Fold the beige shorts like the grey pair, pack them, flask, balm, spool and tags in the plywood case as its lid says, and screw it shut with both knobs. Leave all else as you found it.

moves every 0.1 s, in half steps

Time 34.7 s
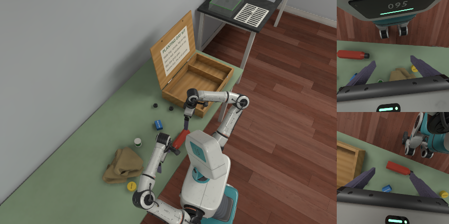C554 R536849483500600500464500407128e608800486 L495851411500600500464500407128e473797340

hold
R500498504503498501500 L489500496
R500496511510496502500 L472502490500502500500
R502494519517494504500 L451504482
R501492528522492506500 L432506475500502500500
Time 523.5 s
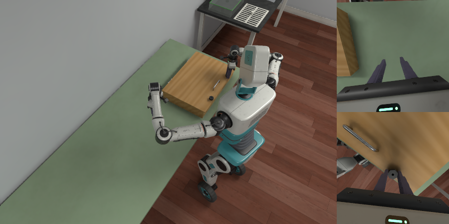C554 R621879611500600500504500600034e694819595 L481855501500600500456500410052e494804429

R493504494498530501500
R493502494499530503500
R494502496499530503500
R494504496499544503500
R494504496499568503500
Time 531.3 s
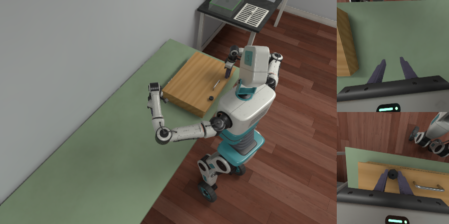C554 R621880611501600500446500416034e694820595 L481855501500600500456500410052e494805429

R499500498500506500500
R499500498500524500500
R499502498500546500500
R499504498500568500500
R499504498500584500500
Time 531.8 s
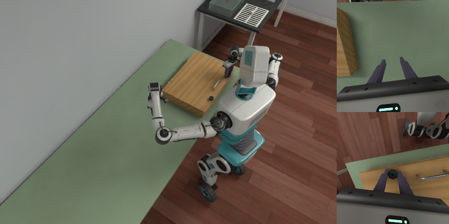C554 R621880611501600500416501446034e694820595 L481855501500600500456500410052e494805429

R499504498500590500500
R499504498500590500500
R499504498500590500500
R498504496500590500500
R498504496500592500500
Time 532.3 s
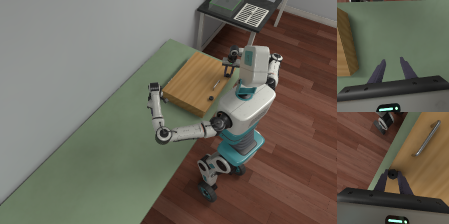C554 R621880611500600500404500529034e694821595 L481855501500600500456500410052e494805429

R498504496500592500500
R498504496500590500500
R498502496500590500500
R498502496500590500500
R498504496500590500500
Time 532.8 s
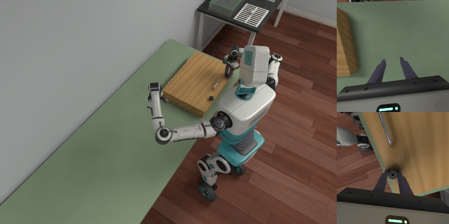C554 R621880611500600500461500592034e694822595 L481855501500600500456500410052e494805429

R496504495500592500500
R496504495500592500500
R496504495500590500500
R497504497500572500500
R497502497500546500500
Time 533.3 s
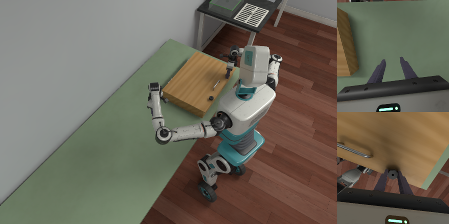C554 R621880611500600500536500593034e694823595 L481855501500600500456500410052e494805429

R497502497500532500500
R497504497500530500500
R497504497500530500500
R497504497500530500500
R497504497500530500500
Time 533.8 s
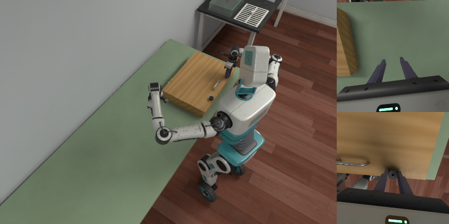C554 R621880611500600500562500578034e694823595 L481855501500600500456500410052e494805429

R497502497500530500500
R497502497500530500500
R495504498500530500500
R495504498500528500500
R495502498500528500500
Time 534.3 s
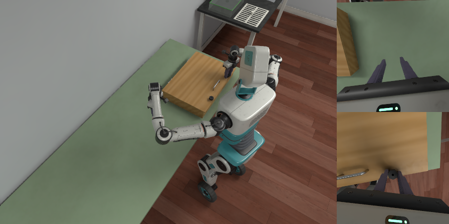C554 R621880611500600500582500558034e693824595 L481855501500600500456500410052e494805429

R495502498500530500500
R495504498500544500500
R495504498500568500500
R495502498500584500500
R496504500500590500500
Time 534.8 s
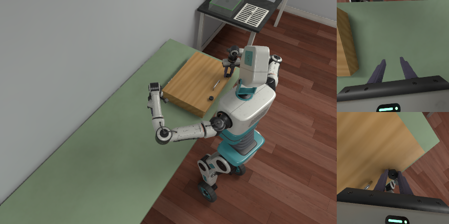C554 R621880611500600500599500510034e693824595 L481855501500600500456500410052e494805429

R496504500500592500500
R496502500500590500500
R496502500500590500500
R496504500500592500500
R497504499500590500500
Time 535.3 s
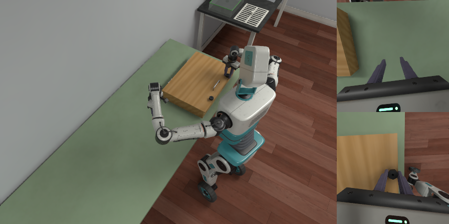C554 R621880611500600500571500430034e693826595 L481855501500600500456500410052e494805429

R498502501500578500500
R498502501500562500500
R498502501500538500500
hold
hold
